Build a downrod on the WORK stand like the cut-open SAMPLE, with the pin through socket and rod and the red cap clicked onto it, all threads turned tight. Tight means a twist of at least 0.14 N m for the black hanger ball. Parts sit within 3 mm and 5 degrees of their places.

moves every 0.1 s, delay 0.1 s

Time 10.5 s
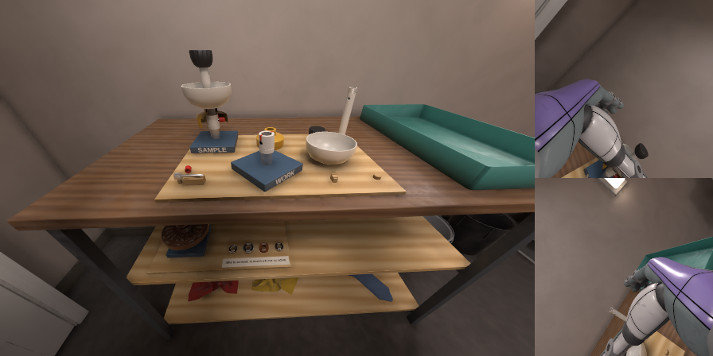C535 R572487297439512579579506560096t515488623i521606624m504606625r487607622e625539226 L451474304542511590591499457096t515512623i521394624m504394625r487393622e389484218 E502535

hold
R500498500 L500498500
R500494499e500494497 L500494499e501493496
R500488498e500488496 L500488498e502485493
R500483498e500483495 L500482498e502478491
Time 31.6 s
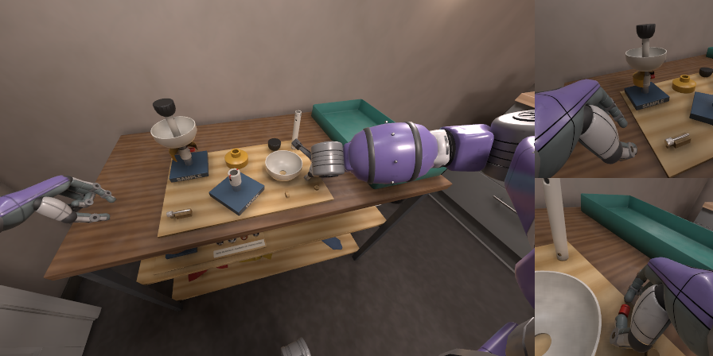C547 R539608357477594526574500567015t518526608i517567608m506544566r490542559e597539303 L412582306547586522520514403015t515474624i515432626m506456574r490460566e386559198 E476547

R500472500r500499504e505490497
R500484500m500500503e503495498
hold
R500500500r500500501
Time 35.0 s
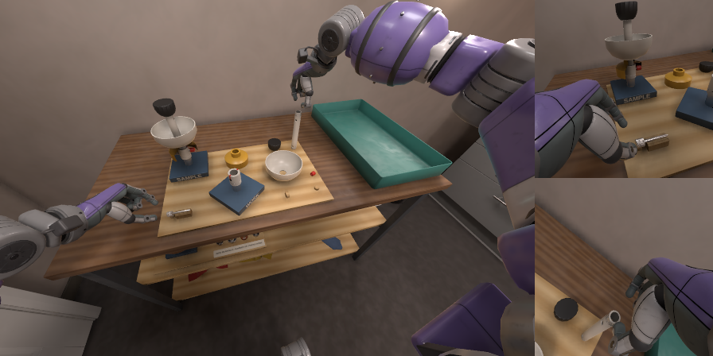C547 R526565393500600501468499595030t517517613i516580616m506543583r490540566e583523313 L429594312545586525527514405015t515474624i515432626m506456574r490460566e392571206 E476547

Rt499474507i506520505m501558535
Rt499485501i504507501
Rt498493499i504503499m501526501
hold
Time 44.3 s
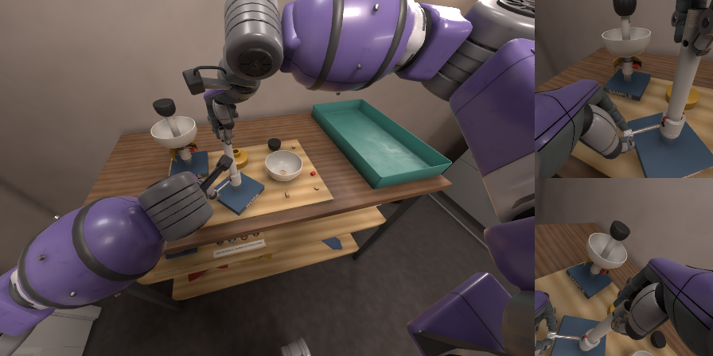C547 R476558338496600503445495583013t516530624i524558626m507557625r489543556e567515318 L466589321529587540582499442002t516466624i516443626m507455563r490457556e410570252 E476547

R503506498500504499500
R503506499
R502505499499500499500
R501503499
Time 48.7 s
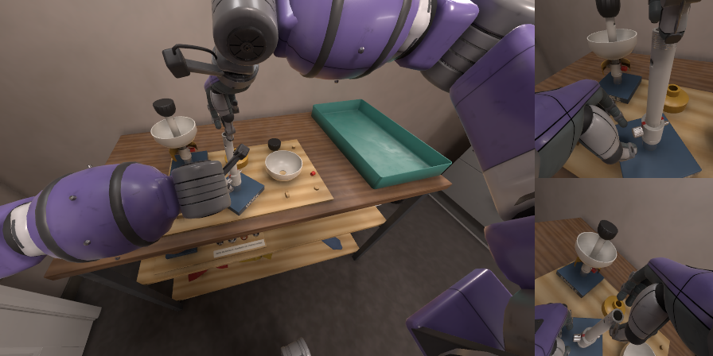C547 R477553337497600503453496588036t515521624i524572625m506572625r490541564e566512318 L471590328527588539582500443016t515475624i515431626m507456571r490459564e410550264 E476547

R500500500
Lm500500502
Rt500496501i499505501m500496498
Rt500486502i497516502m499483487
Rt500475500i494526500m499473469
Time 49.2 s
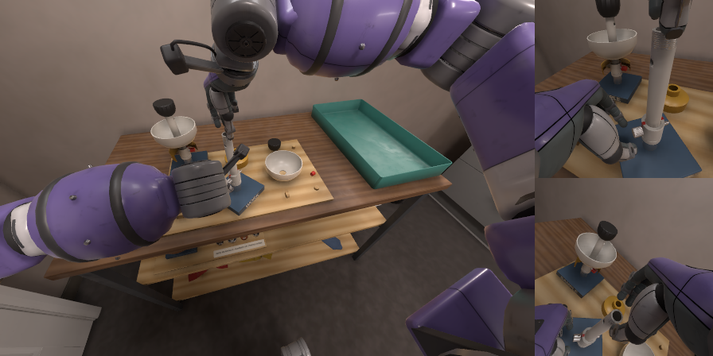C547 R477552337498600503453497588038t515519625i523575626m506570624r490541566e566512318 L471590328527588539582500443016t515475624i515431626m507456574r490460566e410550264 E476547

Rt500472498i493527497m500476460
Rt500479497i494518496m501488466
hold
Rm500499493
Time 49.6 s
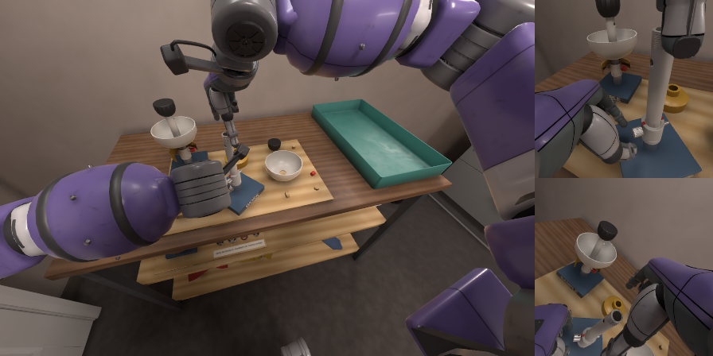C547 R477552337498600503453497588069t515490624i516604624m506543581r490541566e566512318 L471590328527588539582500443016t515475624i515431626m507456574r490460566e410550264 E476547

Rm500500495
hold
hold
hold
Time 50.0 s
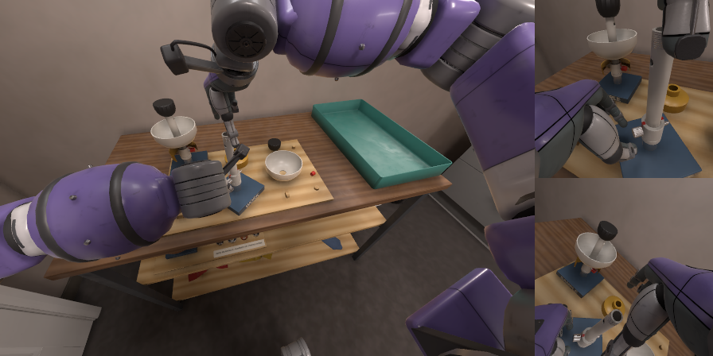C547 R477552337498600503453497588071t515488623i515606623m506543574r490541566e566512318 L471590328527588539582500443016t515475624i515431626m507456574r490460566e410550264 E476547

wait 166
R520510507499499501500t501509501i500488502e523507495 L499500498501499493500
R540519513498499502500t501515501i500483499e546514488 L499499496502497486500
R550524516497499503500t500515499i500483496 L499499496502496483500
R548523515497498503500t500512494i500487488 L500499496501497483500
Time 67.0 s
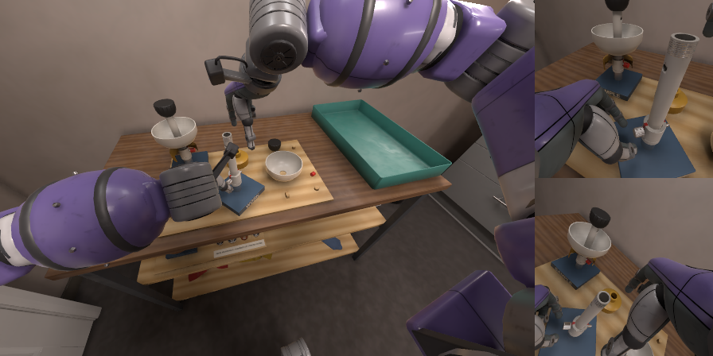C547 R488558341496600501452497588053t516499624i515591624m506543574r490541566e575515316 L471590327537583542583490445016t515475624i515431626m507456574r490460566e408551261 E476547

R548523516498498503500t500511487i501488485 L499499496502497482500
R548523516498498503500t501511484i501489488 L499499495502497482500
R549524516498499503500t500509488i501490494 L499500496502497482500
R549525516497499502500t501511493i501491498 L500500496502497482500
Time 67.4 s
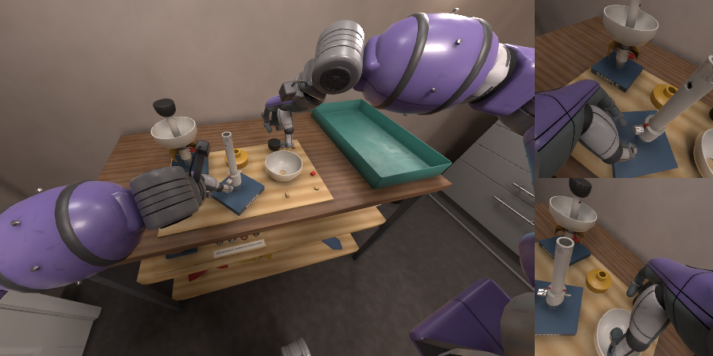C547 R508567347491600497450498586031t516514610i516576608m506543574r490541566e595523306 L471588326555570545580471448016t515475624i515431626m507456574r490460566e402556253 E476547

R546527515497498502500t501510498i501495500 L500500496502497482500
R542530515498498502500t500501499i500498499 L500500496502497483500
R539535513498499502500t500501500i501496499m500500498r500500499 L500500496502497483500
R537539512498499502500i500499500m500501500r499500500 L501500497502496483500
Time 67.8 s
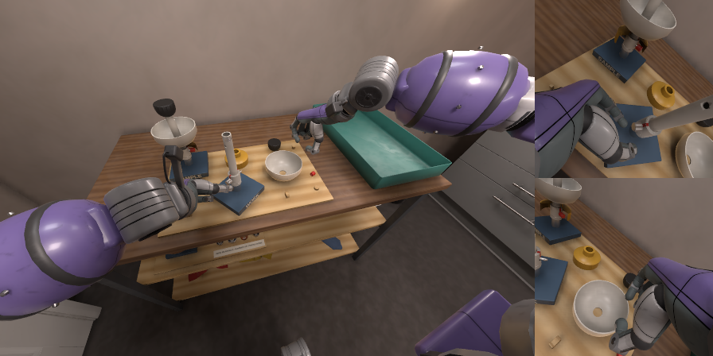C547 R529582354487599493448500585020t516521606i517569607m506543574r490541566e608530293 L472588324570550551571450451016t515475624i515431626m507456574r490460566e398562243 E476547

R535541511499499502500t500502500 L502500501502497488500
R531539511499500502500m500500501r500500501 L504500504501499495500
R520525507t500503499i500497499m500500499r500500499 L503500504500500498500
R507509503500500500500t501502500i500500501m500500501r501500500
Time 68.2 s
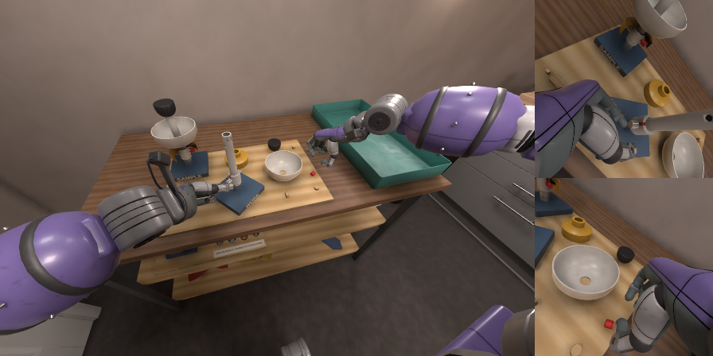C547 R540596358485598491447500585018t516523606i517568608m506544574r490541566e611532289 L473587325574541553566443452016t515475624i515431626m507456574r490460566e398565240 E476547

Rt500502500i500498500m501500500
Ri500501500m500500501r500500501
Rt500501500i500501500
hold
R499506499
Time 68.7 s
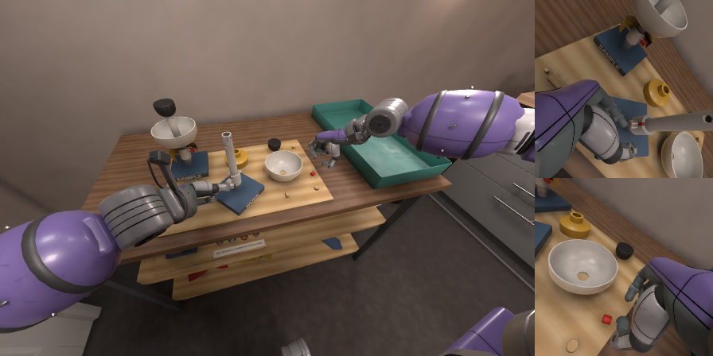C547 R541597358485598491447500585015t517526606i517568608m506544574r490541566e611532289 L473587325574541553566442452016t515475624i515431626m507456574r490460566e398565240 E476547

R497516498
R496525497
R496527497
R496524497e495502507
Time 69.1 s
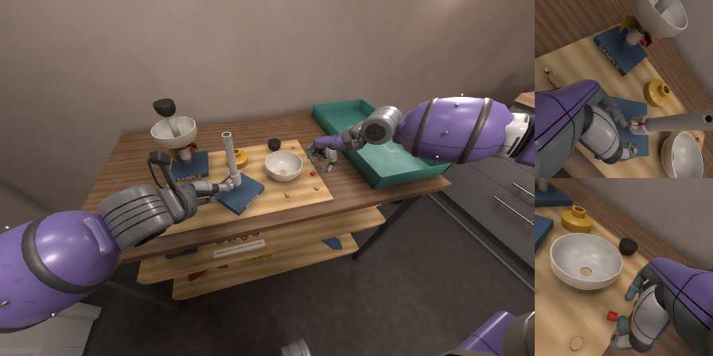C547 R540603357485598491447500585015t517526606i517568608m506544574r490541566e610533290 L473587325574541553566442452016t515475624i515431626m507456574r490460566e398565240 E476547

R497519498
R498510499500500500500t501505500i501495500
R499505499
Ri500495500
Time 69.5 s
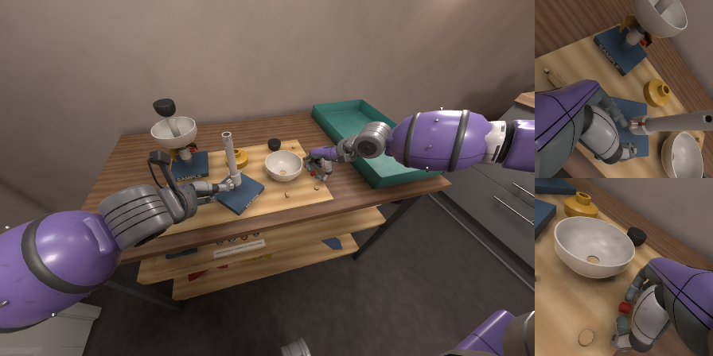C547 R539611356485598491447500585014t517527606i517567608m506544574r490541566e608534292 L473587325574541553566442452016t515475624i515431626m507456574r490460566e398565240 E476547

Rt500502500i500495500
Ri500495500
Rt500501500i501495500
Rt500503500i501495500
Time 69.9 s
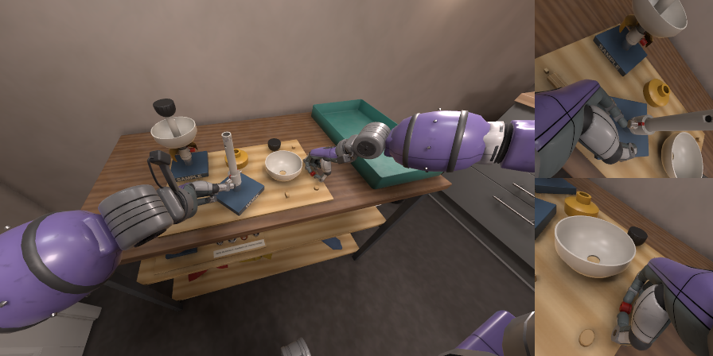C547 R539611356485598491447500585006t518531606i518561608m506544574r490541566e608534292 L473587325574541553566442452016t515475624i515431626m507456574r490460566e398565240 E476547

Rt500504500i501495500
Rt500500499i500499499
Rt500502498i500497497m500500499r500500498
Rt501505497i501495496m500500497r500500497
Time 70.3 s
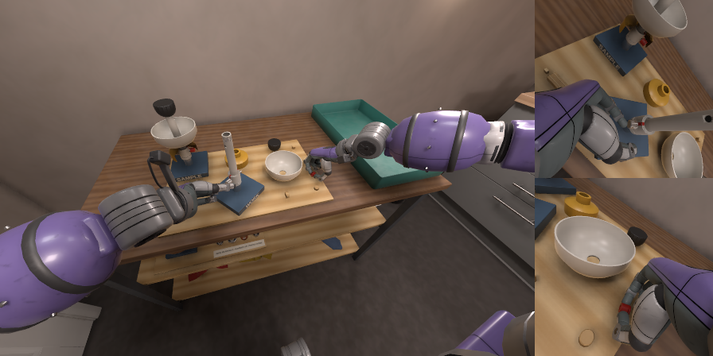C547 R539611357485598491447500585003t517532607i519558609m506544574r490541566e608534292 L473587325574541553566442452016t515475624i515431626m507456574r490460566e398565240 E476547

R499492500
R498477500t500506498i501494497m500500497r500500497
R494462499501499501500t500505498i501493497m500500497r500500497
R488454498502498502500m500500497
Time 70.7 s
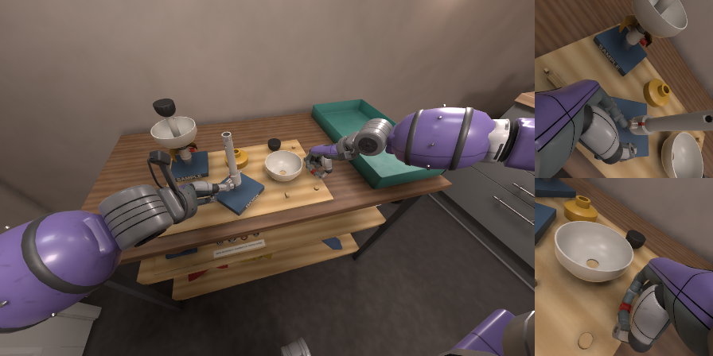C547 R538607356485598491447500585002t518534606i519557607m506544571r490541563e609534291 L473587325574541553566442452016t515475624i515431626m507456574r490460566e398565240 E476547

R484449498502498502500m500500497r500500497
R483449497502498502500
R483454497502498503500m500500497r500501497
R481461497502498503500
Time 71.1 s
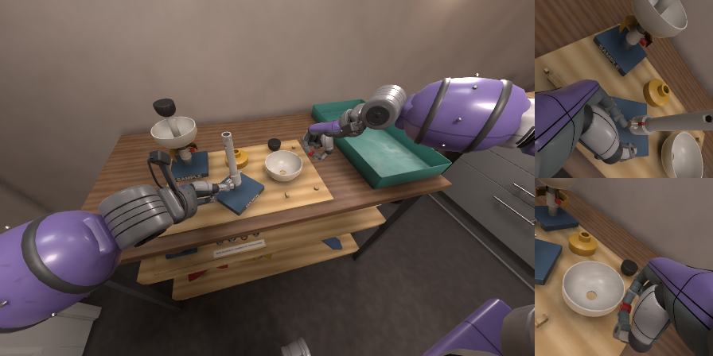C547 R532586356483598494445496583002t518534606i519557608m506544568r490541560e610531290 L473587325574541553566442452016t515475624i515431626m507456574r490460566e398565240 E476547

R477469497502497503500
R474480496503496503500m500500497r500501498
R470491496504496504500e492496511
R468501496505495506500e491498511
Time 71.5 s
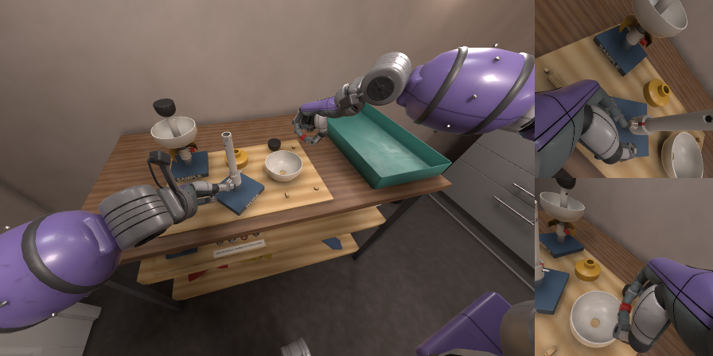C547 R523572354479598496442490581002t518534606i519557608m506544565r490542557e608529292 L473587325574541553566442452016t515475624i515431626m507456574r490460566e398565240 E476547

R465512495506495507500m500501499r500501499e490501512
R462523494506495507500e486507515
R459528494506494507500
R459532494506494507500 L500500500
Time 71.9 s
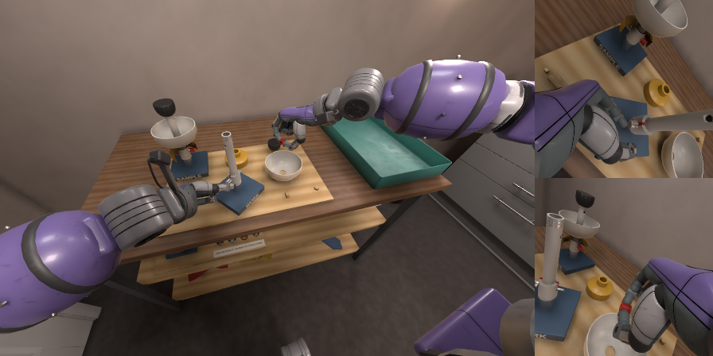C547 R508576353470595503438479575002t518534606i519557608m506544563r490543556e603529298 L473587325574541553566442452016t515475624i515431626m507456574r490460566e398565240 E476547

R458533494506495507500
R459532493506495507500
R465526491505495505500
R477514489
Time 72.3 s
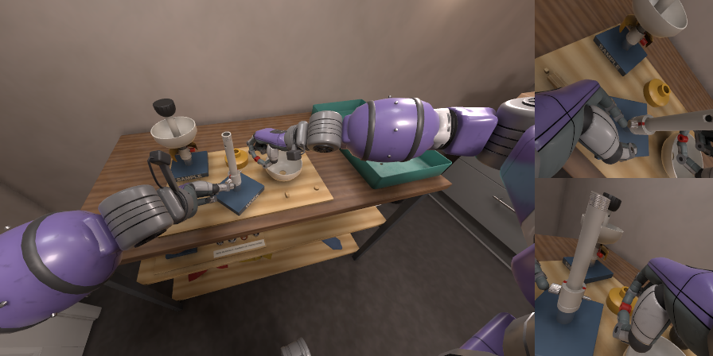C547 R490590350461592507434466567002t518534606i519557608m506545563r490543556e594538306 L473587325574541553566442452016t515475624i515431626m507456574r490460566e398565240 E476547

R488505491501500501500
R495501495
hold
hold
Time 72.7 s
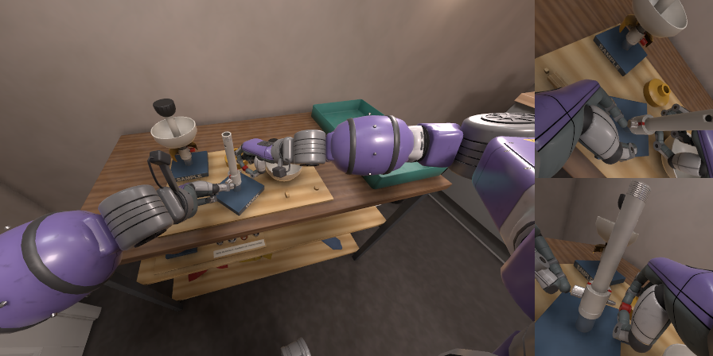C547 R483594347458591509434463565002t518534606i519557608m506545563r490543556e590544308 L473587325574541553566442452016t515475624i515431626m507456574r490460566e398565240 E476547

hold
R499501498499495501500 L501500502
R497501497498491503500 L502500503
R496500497
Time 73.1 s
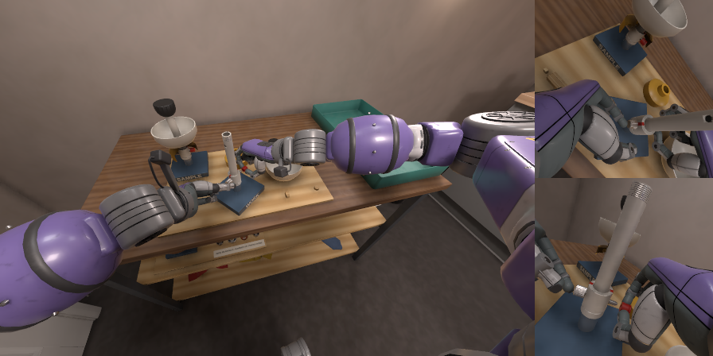C547 R482594346457590506431463562002t518534606i519557608m506545563r490543556e590543308 L474587325574541553566442452016t515475624i515431626m507456574r490460566e398565241 E476547

R496499496499498501500
R496499494 Li500500499
R496500495
hold
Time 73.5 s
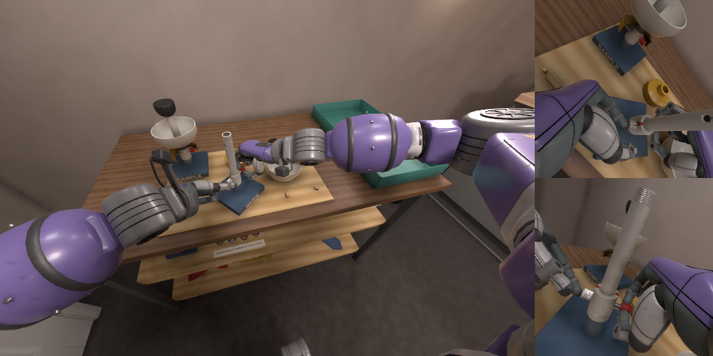C547 R480594344455589503430463560002t518534606i519557608m506545563r490543556e589542309 L474587326574541553566442452016t515475624i515432625m507456574r490460566e398565241 E476547

R499500499
R500500499
hold
Rt501504498i501495498
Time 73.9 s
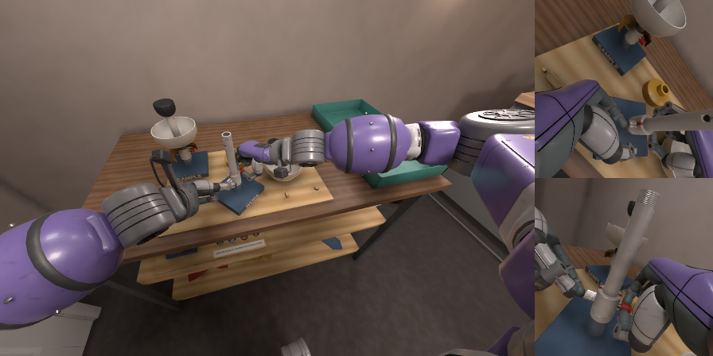C547 R480594343455589503429463560002t518534606i519557608m506545563r490543556e589543309 L474587326574541553566442452016t515475624i515432625m507456574r490460566e398565241 E476547

Rt500501499i500498499 L500501501500501500500i500500501
Rt500499500i500501500
Rt500498500 Li499500501
R500500500500499500500t500497500i500501499 L501500501
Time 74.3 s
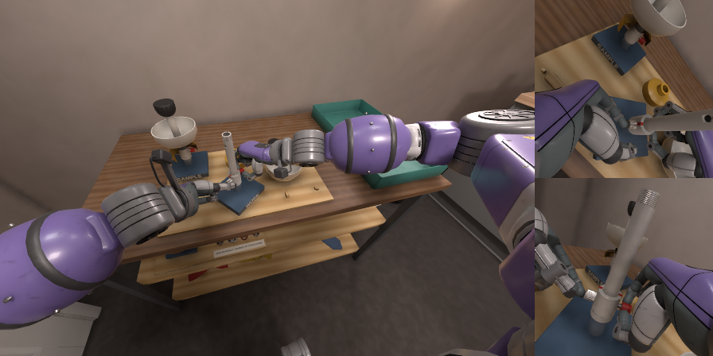C547 R480594343455589503430463560004t518533606i518559608m506545563r490543556e589543309 L474587326575541553566442452016t515475624i515432626m507456574r490460566e398565241 E476547

Rt500497500i500502499
R501500501501500499500t500494502i499507500m500500502r500499502
R508501504504498497500t499493501i499509500m500499506r500499505
R514501506507496495500t499496500r500499505 Li500500499
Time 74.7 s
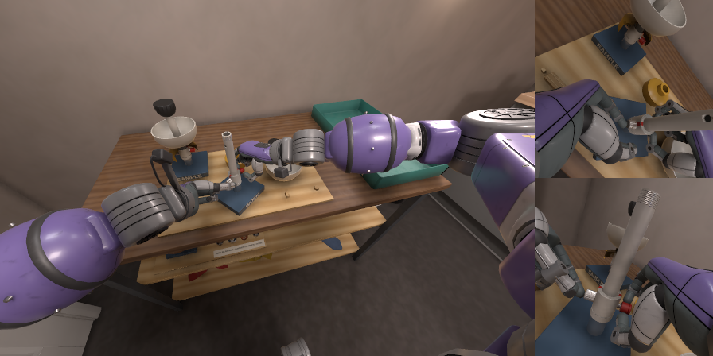C547 R481594344456590504429463559011t518528607i518563608m506545564r490543556e589542309 L474587326575541553566442452016t515475624i514432626m507456574r490460566e398565241 E476547

R515500502506497496500m500500506r500499505 Li501500499
R512501496m500500506r500499505
R507502495r500499505
R501501497m500500503r500499504
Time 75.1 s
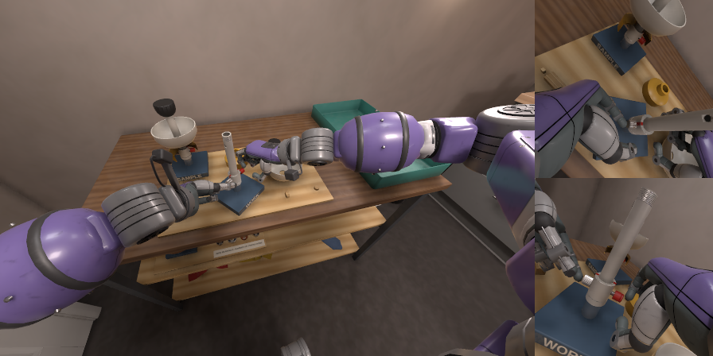C547 R486594344460591508425462554016t517525606i517568608m506544572r490541563e593540307 L474587326575541553566442452016t515475624i515432625m507456574r490460566e398565241 E476547

R498500497 L501500501
R497500497m500500501 L501500502
R498500497 L502500502
R498500497 L503500503i500500501
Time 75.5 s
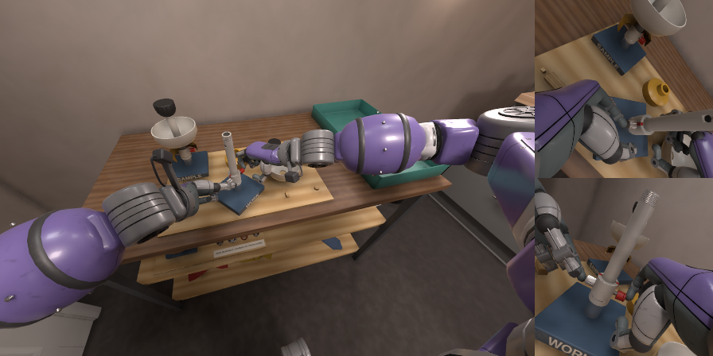C547 R486594343460591508425462554016t517525606i517569608m506544574r490540566e593540306 L474588326574541553566442452016t515475624i515432625m507456574r490460566e398565241 E476547

R497500496
R497501496 L504499504
R497501496i500499500
L504499504501501500500
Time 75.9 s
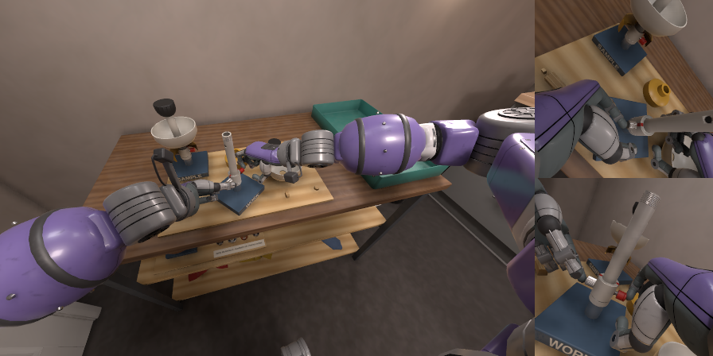C547 R486594343460591509425462555016t517525606i517569608m506544574r490540566e593541306 L474588326574542553566442453015t515475624i515433625m507456574r490460566e399565242 E476547

hold
Li501498501
R496501496
R496501495i500498500 L505499504
R495501493 L506499505i501497501
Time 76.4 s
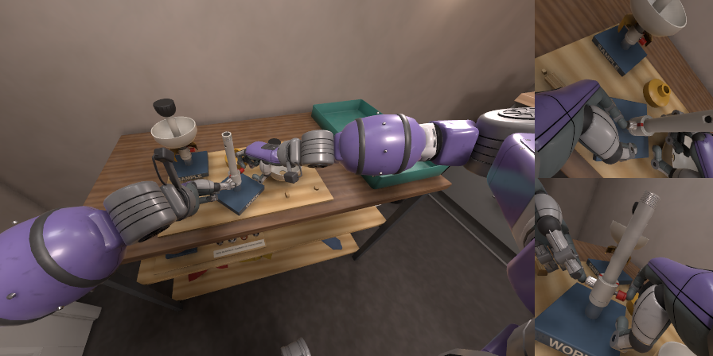C547 R486594343460591509426462555016t517525606i517569608m506544574r490540566e593541306 L474588326574542553567443453015t515475624i515433625m507456574r490460566e399565242 E476547

R494501492 L506500506
R493501491 L507500507
R492502490 L508499508
R492502489 L509499508i501495501
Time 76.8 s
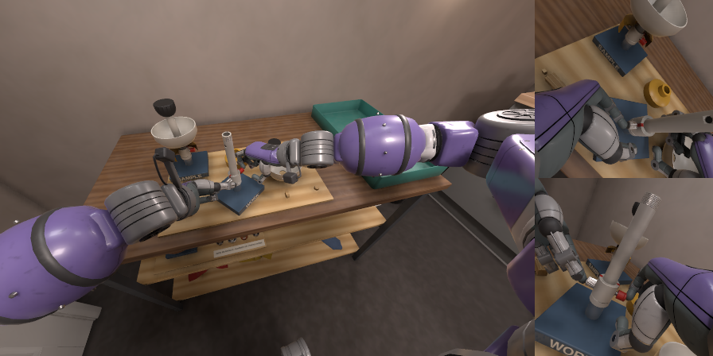C547 R486594343461591510426462556016t517525606i517569608m506544574r490540566e593541306 L474588326573543553567443453015t515475624i515434625m507456574r490460566e399565242 E476547

hold
R492502490i500497500
R494501493 L506498505i501494502
R496501497i501496500 L504498501
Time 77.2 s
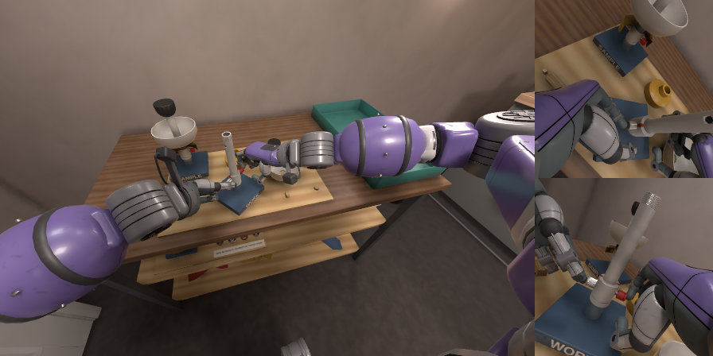C547 R486594342460591510427462556016t517525606i517570608m506544574r490540566e593542306 L474588327573543553568443454015t515475624i515434624m507456574r490460566e399565243 E476547

R499502501 L501499499i502494502
R502502503 L499500497
R503501503 L499501498i501497501
R502500502 Li499500500
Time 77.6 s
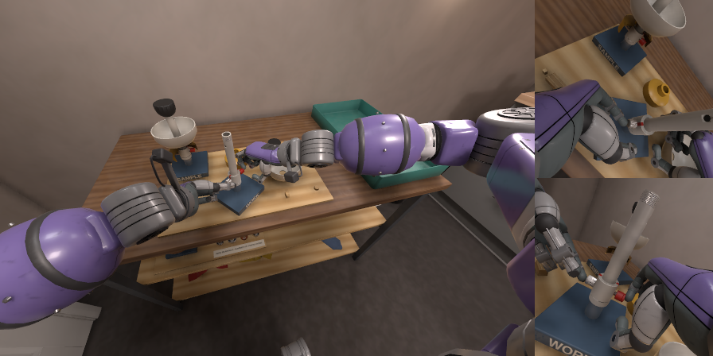C547 R486594343460591508425462555015t517525606i518566608m506544574r490540566e593540306 L474587325574542553566443452018t515475624i516427627m507456574r490460566e398565241 E476547

Ri499502500 Li499504499
hold
R499500501
R495500504i500501500
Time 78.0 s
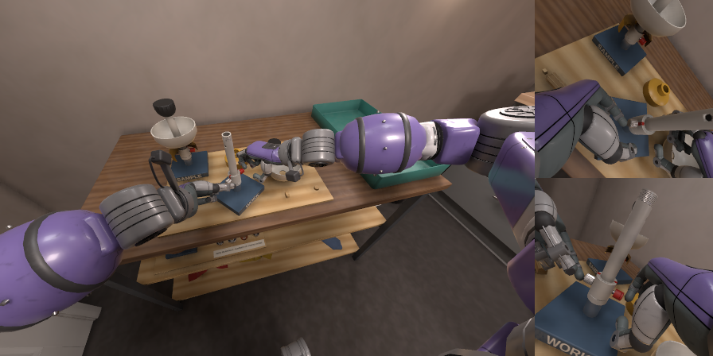C547 R486594343460591508425462554015t517526606i517568608m506544574r490540566e593540306 L474587325574541553566443451017t515475624i516430626m507456574r490460566e398565241 E476547

R491499505 Li499501500
R487499501
R486499496t500503500i500497500e489501507
R490500496t501505500i501495500e492501505
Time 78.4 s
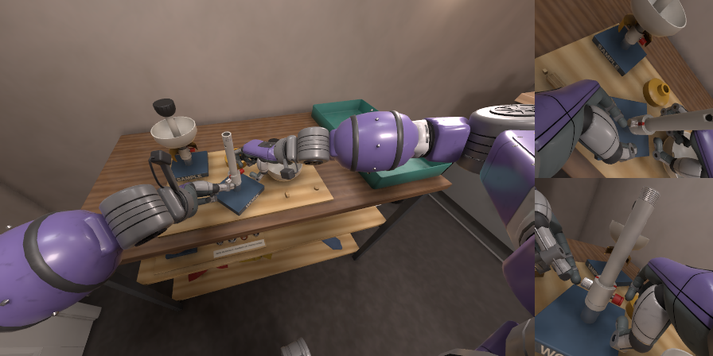C547 R483594345460591508425462554016t517526606i517568608m506544574r490540566e590541308 L474588325574541553566443451016t515475624i515431626m507456574r490460566e398565240 E476547

Ri501495500
R500500500i501495500
Ri500495500
Rt500501500i500495500
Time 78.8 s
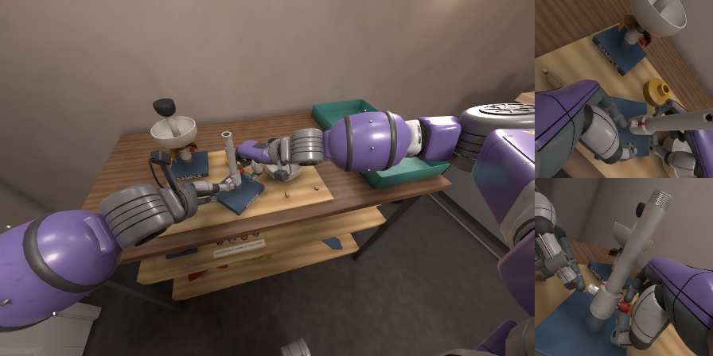C547 R480594344460591508425462554008t518530606i518563608m506544574r490540566e589541309 L474587325574541552566443451016t515475624i515431626m507456574r490460566e398565241 E476547

Rt500502500i501495500
Rt500503500i501495500
Rt500504500i500499500
R501500501t500500499i500498499
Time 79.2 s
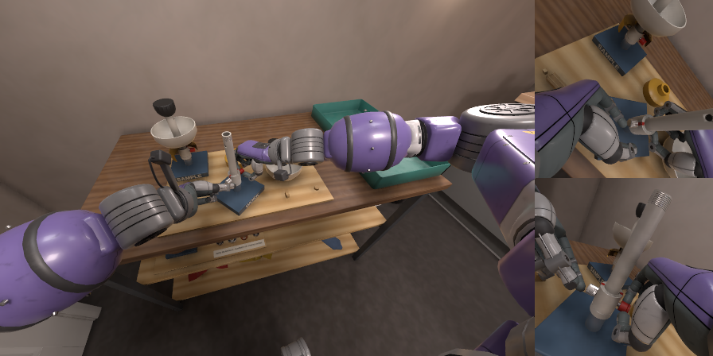C547 R480594344460591508425462554004t518532607i519558609m506544574r490540566e589541309 L474587325574541553566443451016t515475624i515431626m507456574r490460566e398565241 E476547

R502500502t500502498i500496497m500500499r500500499
R502500503t500504497i501493496m500500497r500500497
R502500503t500505498
Rt500506498i501493497m500500497r500500497
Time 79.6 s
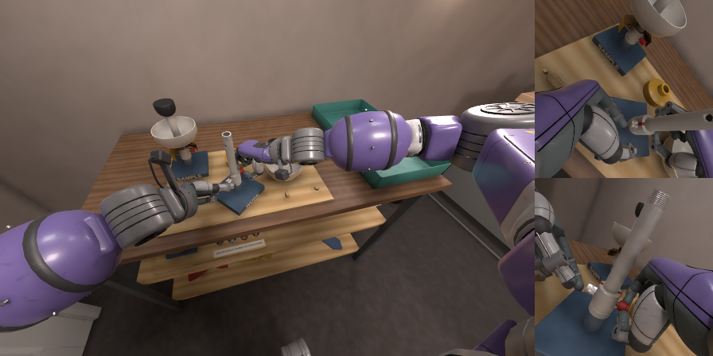C547 R481594344460591508425462554003t518533606i518558608m506544573r490540565e589540309 L474587325574541553566443451016t515475624i515431626m507456574r490460566e398565241 E476547

R502500502m500500497r500500497
Rm500500497
Rm500500497r500500497
Rt500504498i501495498 L499500499
Rt500501499i500498499m500500501r500500501 L495499493
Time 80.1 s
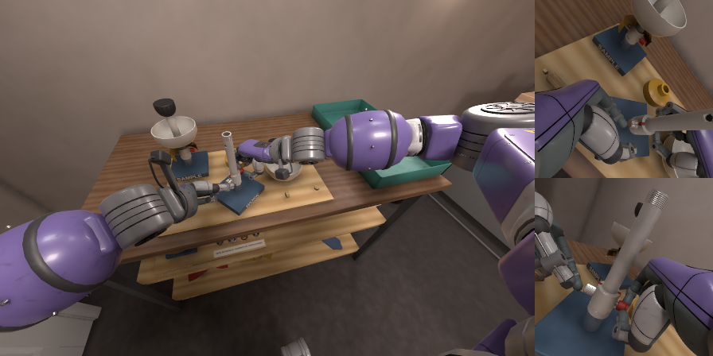C547 R481594344460591508425462554002t518533607i518557608m507544568r490540560e589540309 L474587325574541553566443451016t515475624i515431626m507456574r490460566e398565241 E476547

Rt500499500i500501500 L489498489500501501500
Rt500498500 L486494492501504506500e487485490
Rt500498500i500502499 L484489498502508511500
Rt500497500i500502499 L483486502502510514500
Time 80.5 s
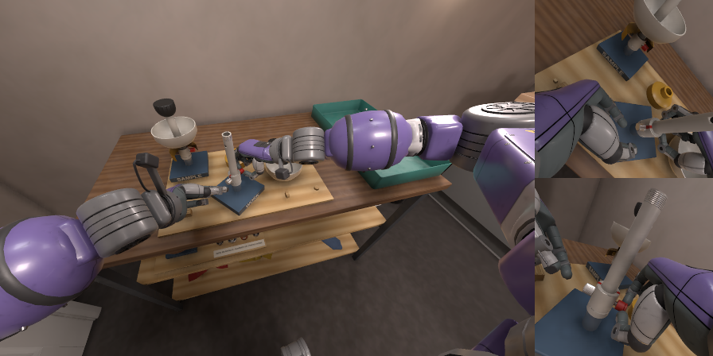C547 R481594345460591508425462554005t519532607i518559609m507544569r490540562e589540309 L469586322574545550567447448016t515475624i515431626m507456574r490460566e394562237 E476547

R501500501t499494501i499507499m500500501r500500501 L483485504502511514500
R505495506t499493501i499509500m500500502r500500502 L483484504503511515500
R510488513t499496499m500500504r500500503 L483485504503511515500
R512476516t499499499r500500503 L483485504503511515500
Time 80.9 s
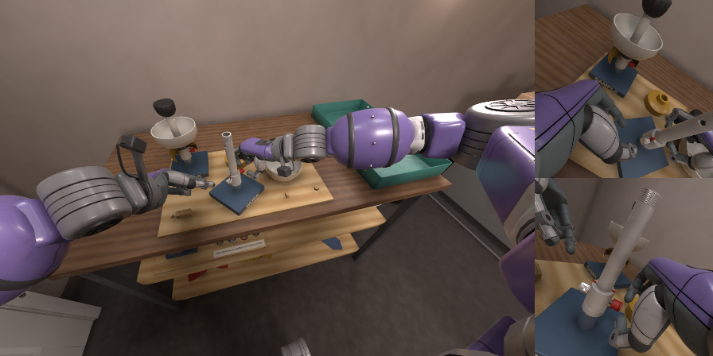C547 R483592347460591508425462554015t518525608i517566608m507544571r490540563e589539309 L461580323570559541568464436016t515475624i515431626m507456574r490460566e390552236 E476547

R511468516m500500503 L484486504502510513500
R507476510 L489490503501506508500
R503491503r500500501 L497496501501502503500
L500500500
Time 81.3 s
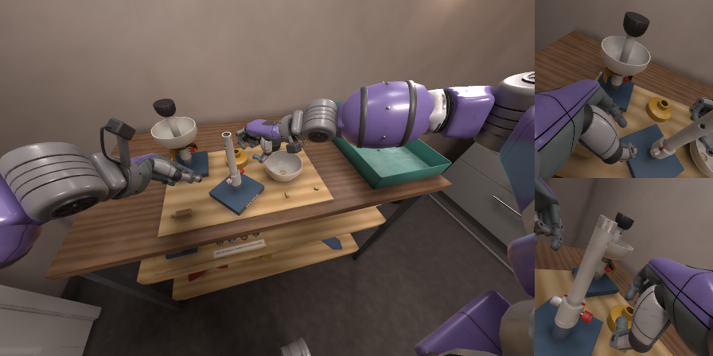C547 R487583352460591508425462554016t517525606i517569608m506544574r490540565e591530309 L456576324565568534564476427016t515475624i515431626m507456574r490460566e388546236 E476547

L500501500500500500500
hold
hold
L501500500
Rt500498504i499504506m499500504
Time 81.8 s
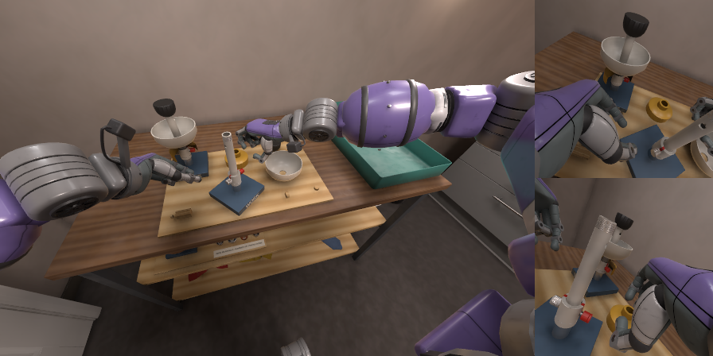C547 R487582352460591508425462554016t517525606i517569608m506544574r490540566e591529308 L456576324564568535564477427016t515475624i515431626m507456574r490460566e388546235 E476547

Rt500488513i500515515m499504522
Rt500475517i501529516m498527543
Rt499467512i506530509m500552545
Ri506521502m499556529
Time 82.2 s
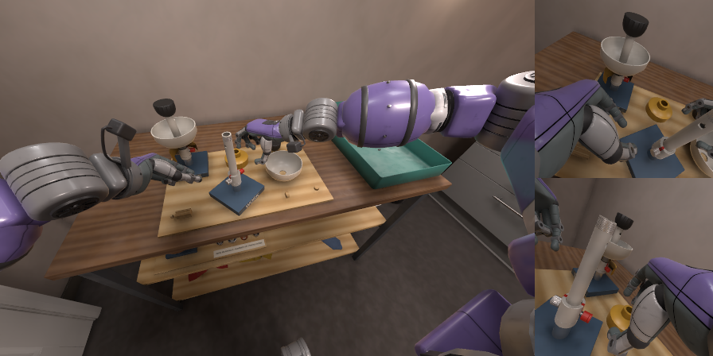C547 R487582352460591508425462554050t517508622i517591625m504555607r490540566e591529308 L456576324564568535564477427016t515475624i515431626m507456574r490460566e388546235 E476547

Rt498487500i506509500m502537509
Rt498495499m502518500
Ri501500500
hold
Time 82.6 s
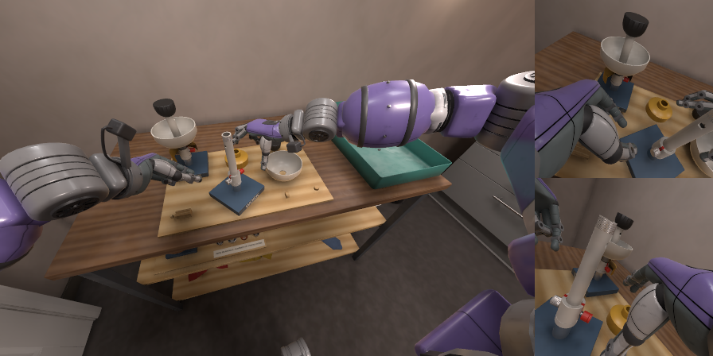C547 R487583352460591508425462554096t515489623i524605625m506604625r490540566e591529308 L456576324564568535564476427016t515475624i515431626m507456574r490460566e388546235 E476547

Rt500499500m500501500
hold
hold
R498503507494505501500 L493494502501505506500
R496506514488510501500 L486487503502509512500
